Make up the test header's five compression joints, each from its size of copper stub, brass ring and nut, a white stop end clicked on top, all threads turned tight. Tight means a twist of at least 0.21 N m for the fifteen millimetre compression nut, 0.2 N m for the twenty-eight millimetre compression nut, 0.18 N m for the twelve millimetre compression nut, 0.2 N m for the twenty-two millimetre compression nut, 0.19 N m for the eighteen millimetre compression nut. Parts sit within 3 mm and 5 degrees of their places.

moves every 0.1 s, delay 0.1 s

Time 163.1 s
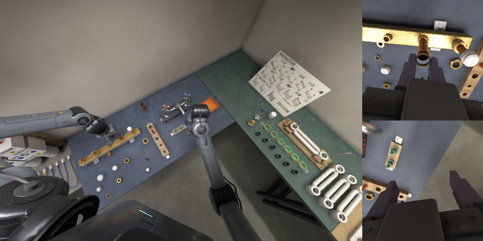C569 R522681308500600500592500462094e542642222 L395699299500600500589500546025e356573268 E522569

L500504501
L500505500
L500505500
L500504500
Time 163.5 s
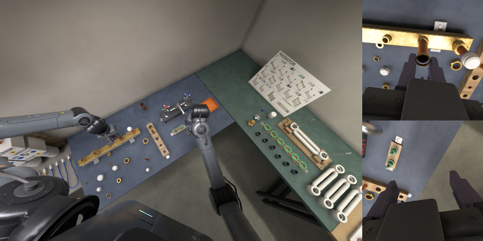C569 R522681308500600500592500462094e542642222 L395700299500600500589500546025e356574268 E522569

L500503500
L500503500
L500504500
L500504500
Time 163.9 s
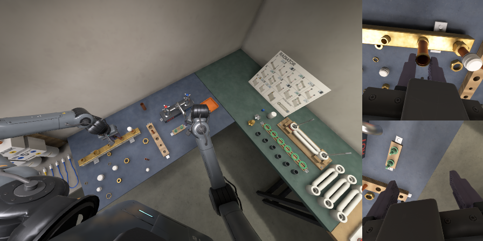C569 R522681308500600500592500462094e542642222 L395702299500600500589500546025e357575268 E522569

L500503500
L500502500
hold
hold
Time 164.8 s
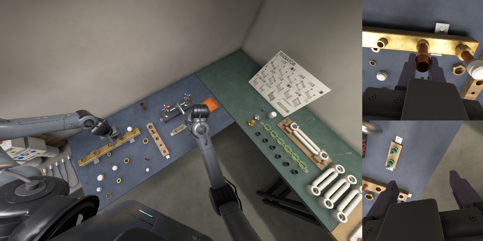C569 R522681308500600500592500462094e542642222 L395709299500600500589500546025e358579270 E522569

L500523501
L499516499
L500508500
L500502500
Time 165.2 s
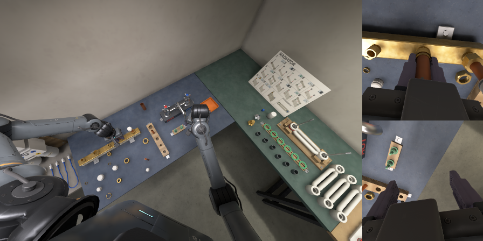C569 R522681308500600500592500462094e542642222 L395718299500600500589500546025e361586272 E522569

L500501500
hold
L500501500500500500510
hold
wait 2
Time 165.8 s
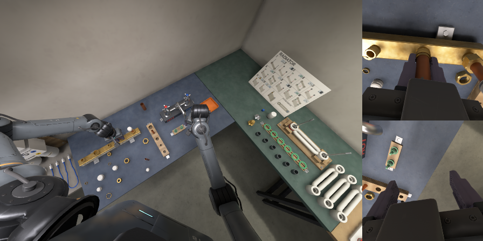C569 R522681308500600500592500462094e542642222 L395718299500600500589500546030e361586272 E522569

L500499500
L500491500
L500481500
L500468500
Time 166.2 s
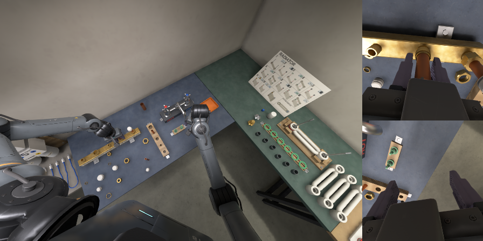C569 R522681308500600500592500462094e542642222 L395715299500600500589500546035e361585272 E522569

L500459500500500500516
L500463496500502500500
L503475491500506500500
L507491478499514500500
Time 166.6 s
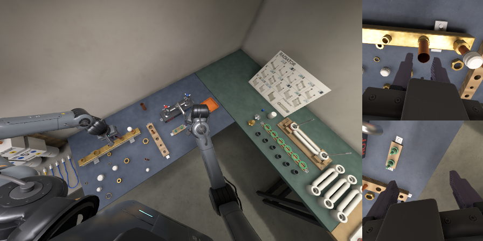C569 R522681308500600500592500462094e542642222 L395700298500600501590500543036e357575268 E522569

L509506466499522500500
L511523460500526500500
L511536459500527500500
L511543459500526500500
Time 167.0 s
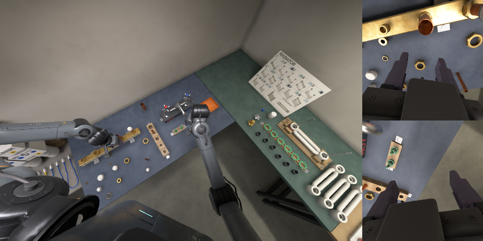C569 R522681308500600500592500462094e542642222 L399705283500600500599500511051e356574267 E522569

L510542461500525500500
L509536465500522500500
L508529472500518500500
L505520481500513500500
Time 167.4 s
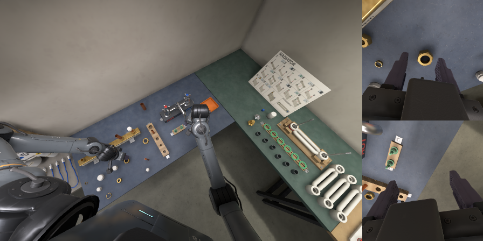C569 R522681308500600500592500462094e542642222 L403722267500600500597500476051e359588268 E522569

L503512489500508500500
L501505495
hold
L500500501
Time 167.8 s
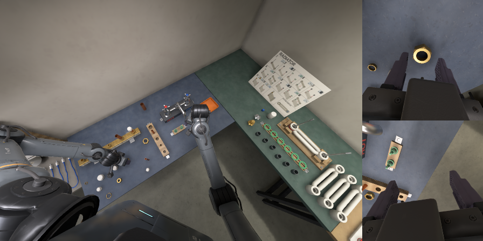C569 R522681308500600500592500462094e542642222 L405727263500600500594500466051e361594268 E522569

hold
hold
L500505501
L499510501e505506505
L500515500e506510504
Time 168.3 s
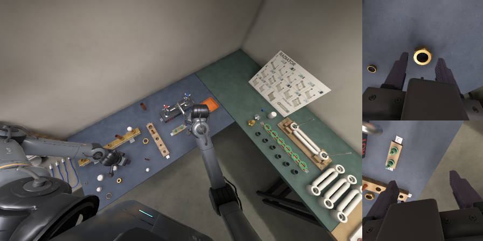C569 R522681308500600500592500462094e542642222 L404729263500600500594500466051e361594268 E522569

L499517500e506513501
L500514498
L500509500
hold
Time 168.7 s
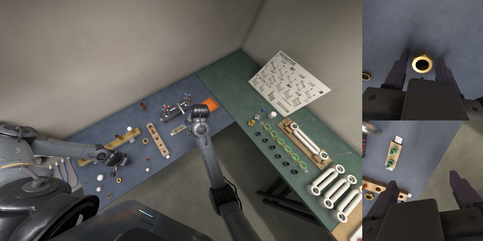C569 R522681308500600500592500462094e542642222 L404735263500600500594500466051e364599269 E522569

hold
L499500500500500500460
L500500500500500500460
L500500500500500500460
hold
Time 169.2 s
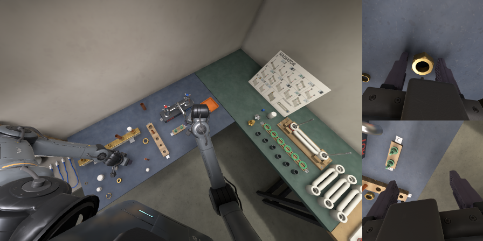C569 R522681308500600500592500462094e542642222 L404735263500600500594500466051e364600269 E522569

L500500500500500500460
L500500500500500500466
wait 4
L500493500
L499483502500499500500
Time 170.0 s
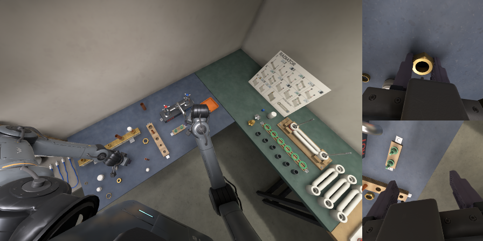C569 R522681308500600500592500462094e542642222 L404735263500600500594500466034e364600269 E522569

L497470509500494500500
L495460517500489500500
L493455525500483500500
L491454531500478500500
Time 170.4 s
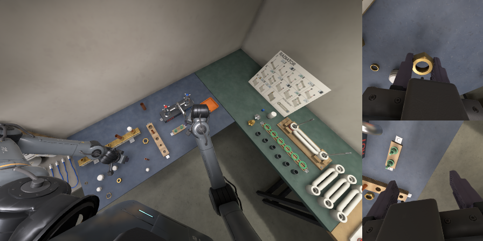C569 R522681308500600500592500462094e542642222 L403723267500600500597500475034e360590269 E522569

L490455534500475500500
L490457536500474500500
L489465539500472500500
L488475542500470500500
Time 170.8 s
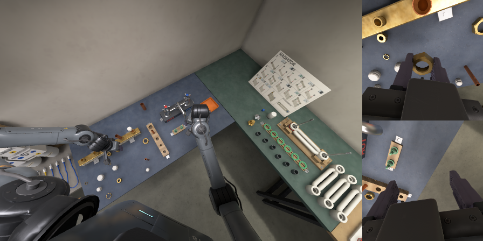C569 R522681308500600500592500462094e542642222 L399703282500600500599500511034e355573266 E522569

L488487540500472500500
L491497533500476500500
L494503522500484500500
L496503513500491500500
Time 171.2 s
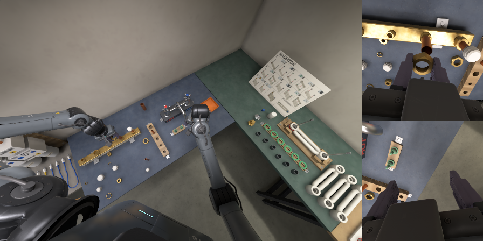C569 R522681308500600500592500462094e542642222 L394696298500600500586500550034e356571267 E522569

L498502507501495500500
hold
L500500499500500500500
L500500499
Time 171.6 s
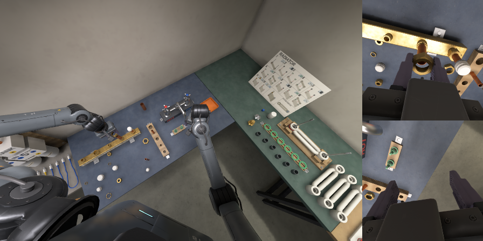C569 R522681308500600500592500462094e542642222 L393697302500600501581500558034e356573268 E522569

hold
L501502499
L502504497
L502504497
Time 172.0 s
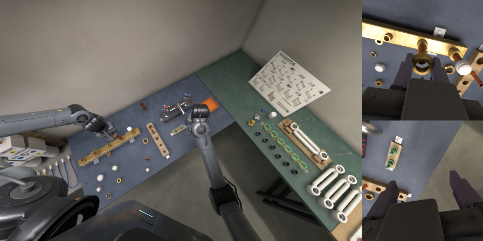C569 R522681308500600500592500462094e542642222 L394698302500600500582500558034e356573268 E522569

L502504497
L501504498
L501505499
L501506500
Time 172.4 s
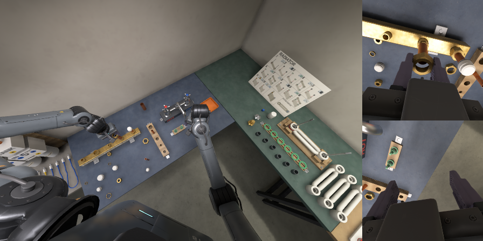C569 R522681308500600500592500462094e542642222 L394700300500600500582500558034e356574268 E522569

L500506500
L500505500
L500505500
L500505500
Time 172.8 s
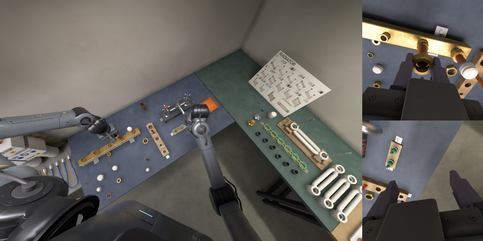C569 R522681308500600500592500462094e542642222 L394703300500600500582500558034e357576269 E522569

L500505500
L500504500
L500504500
L500504500
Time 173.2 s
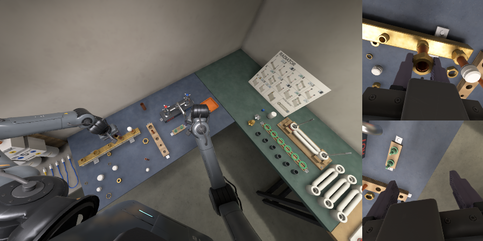C569 R522681308500600500592500462094e542642222 L394705300500600500582500558034e357577269 E522569

L500504500
hold
hold
L500507500
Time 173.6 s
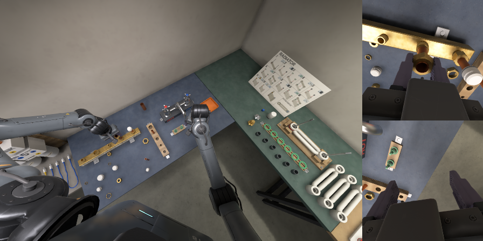C569 R522681308500600500592500462094e542642222 L394706300500600500582500558034e358578270 E522569

L500515500
L501522500
L500525500
L500520500
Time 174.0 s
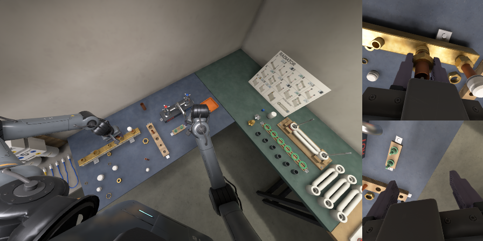C569 R522681308500600500592500462094e542642222 L394713300500600500582500558034e359583271 E522569

L500513500
L499506500e503502504
L500502500
hold
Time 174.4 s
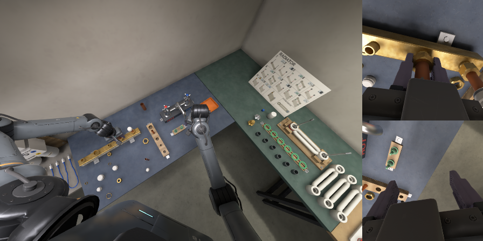C569 R522681308500600500592500462094e542642222 L394718300500600500582500558034e361587273 E522569

hold
L500502500500517500500
L500502500500535500500
L500502500500546500500
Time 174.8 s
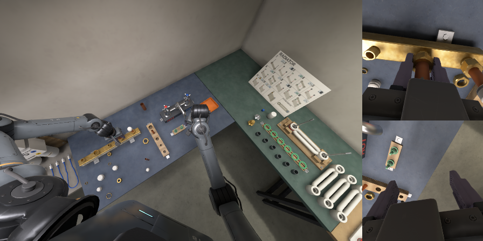C569 R522681308500600500592500462094e542642222 L394718301500600500590500543034e361587273 E522569

L500502500500553500500
L501502500500556500500
L501502500500557500500
L501502500500557500500
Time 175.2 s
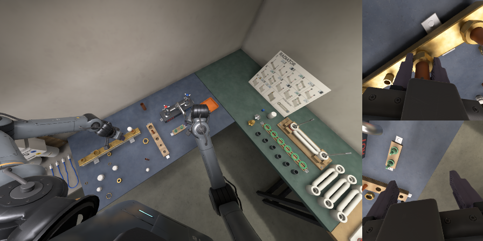C569 R522681308500600500592500462094e542642222 L394718301500600500594500466034e362587273 E522569

L501502499500556500500
L501502499500557500500
L501502499500557500500
L501502499500557500500e502499504
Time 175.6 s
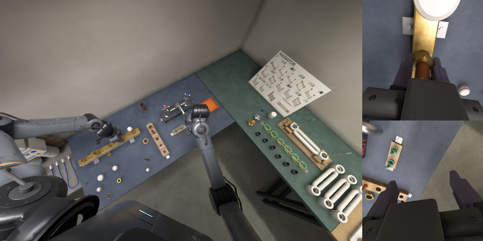C569 R522681308500600500592500462094e542642222 L394718300500600500536500407034e362586273 E522569

L501502499500557500500
L500502499500556500500
L500502499500556500500
L500502499500557500500
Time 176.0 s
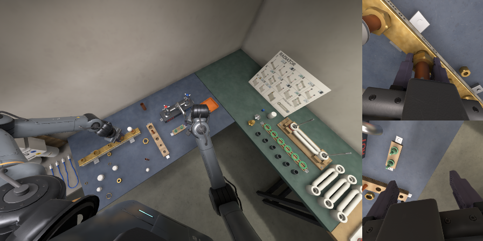C569 R522681308500600500592500462094e542642222 L394718300500600500454500411034e362586274 E522569

L500502499500557500500
L500502499500557500500
L500502499500557500500
L500502499500557500500e502498504
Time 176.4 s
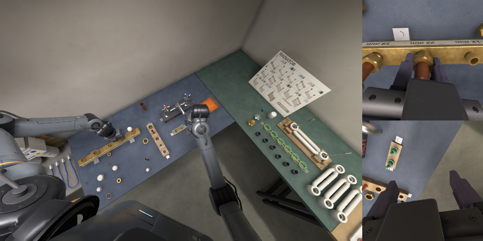C569 R522681308500600500592500462094e542642222 L394718300500600500403500476034e362586275 E522569

L500502499500557500500
L500502499500557500500
L500502499500557500500
L500502499500556500500
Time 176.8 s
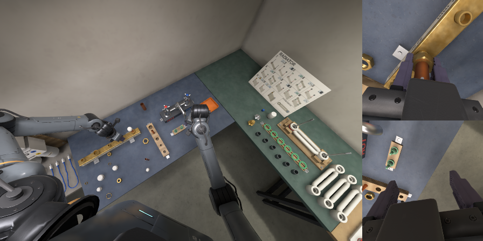C569 R522681308500600500592500462094e542642222 L394718300500600500418500557034e363585276 E522569

L500502500500555500500
L500502500500548500500
L500502500500537500500
L500502500500521500500
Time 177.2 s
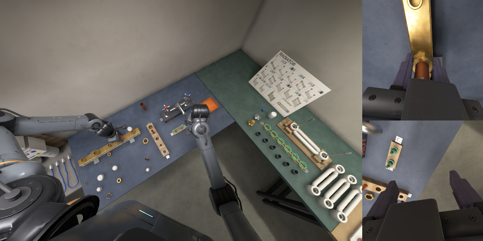C569 R522681308500600500592500462094e542642222 L394719301500600500479500598034e363585276 E522569

hold
hold
L500500500
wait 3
L500500500500500500512
hold
hold
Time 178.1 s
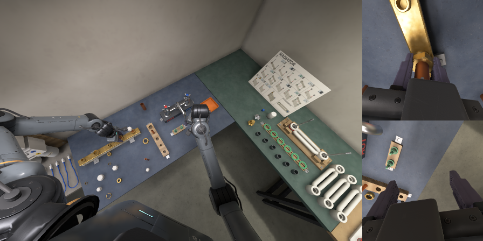C569 R522681308500600500592500462094e542642222 L394719300500600500491500600034e363585276 E522569

hold
hold
hold
L500500500500499500500
L500501500500487500500
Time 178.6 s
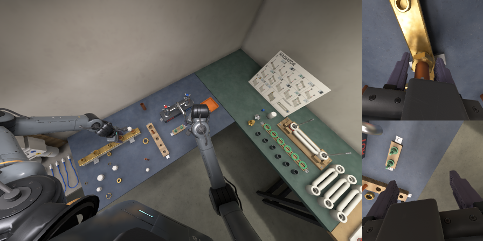C569 R522681308500600500592500462094e542642222 L394719300500600500491500600046e363585276 E522569

L500502500500471500500
L500501499500457500500
L500500500500448500500
L500500500500445500500
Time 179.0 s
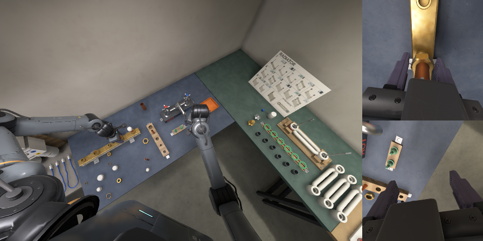C569 R522681308500600500592500462094e542642222 L394719300500600500453500588046e363585276 E522569

L500500500500444500500
L500500500500444500500
L500500500500444500500
L500500500500444500500
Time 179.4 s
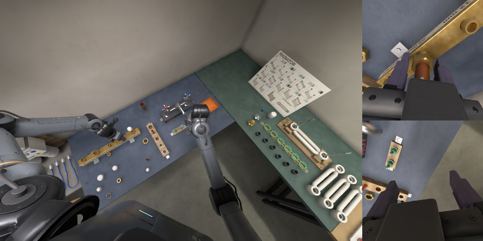C569 R522681308500600500592500462094e542642222 L394719300500600500403500523046e363586275 E522569

L500500500500444500500
L500500500500444500500
L500500500500445500500e501499502
L500500500500445500500
